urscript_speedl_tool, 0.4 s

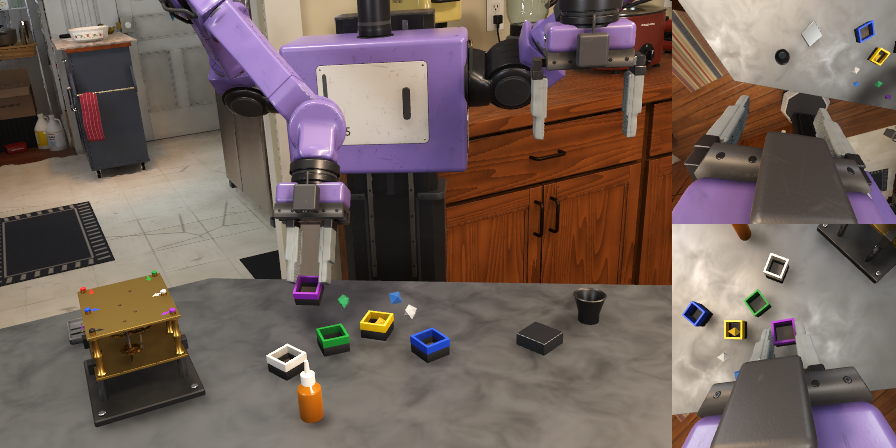R -66 391 840, -11 84 -53, -98 0 21, 33. L 287 213 829, 0 100 0, -98 0 19, 94. Camera 459, -3 36 93, 100 8 0

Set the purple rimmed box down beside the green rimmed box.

speedl(in_tool([-0.044, 0.012, 0.046, 0.26, 0.60, -0.26]), a=5) # right
rq_move(190) # right
speedl(in_tool([0.000, 0.000, 0.000, 0.00, 0.00, 0.00]), a=5) # left
rq_move(0) # left
